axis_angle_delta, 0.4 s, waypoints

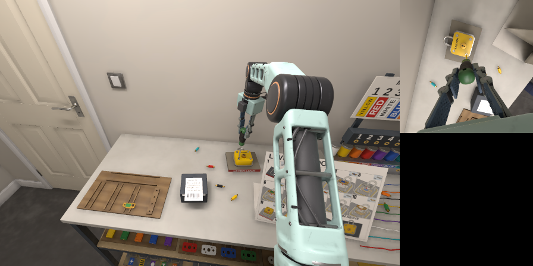R 674 26 249, 0 0 -100, -79 -62 -1, 31. Base. Camera 4 146 773, 77 10 -63, 13 -99 0

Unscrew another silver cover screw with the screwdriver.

position: 0.0 -0.1 -0.2; rotation: 0.00 0.00 1.00 49.2; gripper: 0.0
base: 0.0 0.0 0.0
